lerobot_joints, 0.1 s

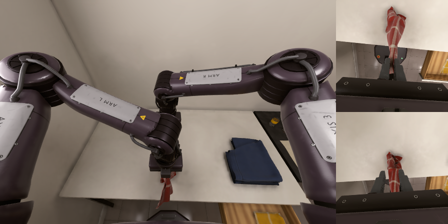R joints 107 8 -112 88 -71 17 -10, 483 1 1149, 0 0 -100, -1 -100 0, 30. L joints 106 12 -108 124 -69 4 20, 303 7 1126, 0 0 -100, -1 -100 0, 9. Torso joints 934. Base. Head 0 46. Camera 138 0 1646, 69 0 -72, 0 -100 0
{"right_j1.pos": 107.2, "right_j2.pos": 8.5, "right_j3.pos": -112.5, "right_j4.pos": 88.2, "right_j5.pos": -70.5, "right_j6.pos": 17.4, "right_j7.pos": -10.0, "right_grip.pos": 28, "left_j1.pos": 105.7, "left_j2.pos": 12.2, "left_j3.pos": -108.1, "left_j4.pos": 124.2, "left_j5.pos": -69.2, "left_j6.pos": 4.3, "left_j7.pos": 19.7, "left_grip.pos": 8, "t1.pos": 933.7, "forward.pos": 0.0, "left.pos": 0.0, "turn_left.pos": 0.0, "pan.pos": 0.1, "tilt.pos": 45.8}

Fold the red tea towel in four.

{"right_j1.pos": 107.6, "right_j2.pos": 8.3, "right_j3.pos": -112.8, "right_j4.pos": 88.2, "right_j5.pos": -70.3, "right_j6.pos": 17.9, "right_j7.pos": -10.0, "right_grip.pos": 28, "left_j1.pos": 105.7, "left_j2.pos": 12.2, "left_j3.pos": -108.2, "left_j4.pos": 124.1, "left_j5.pos": -69.2, "left_j6.pos": 4.3, "left_j7.pos": 19.7, "left_grip.pos": 7, "t1.pos": 934.2, "forward.pos": -0.2, "left.pos": -0.1, "turn_left.pos": 0.0, "pan.pos": 0.1, "tilt.pos": 45.9}
